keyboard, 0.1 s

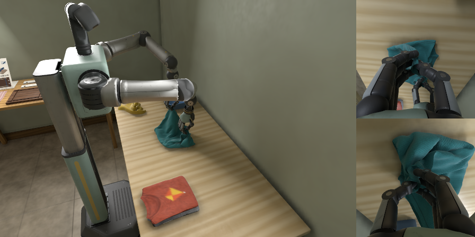R 49 821 1053, -10 99 6, -93 -8 -35, 0, tips 0 -5 143, 23 4 145, 0 13 147, -23 2 144. L -46 733 1193, -5 100 -2, 94 6 34, 0, tips 0 6 143, 23 -3 144, 0 -12 147, -23 -3 144. Base. Camera 897, 0 57 82, 100 0 0

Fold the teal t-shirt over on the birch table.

R> d1 r2 z4 thumb 0 -8 2 index 0 5 1 middle 0 6 1 ring 0 6 1
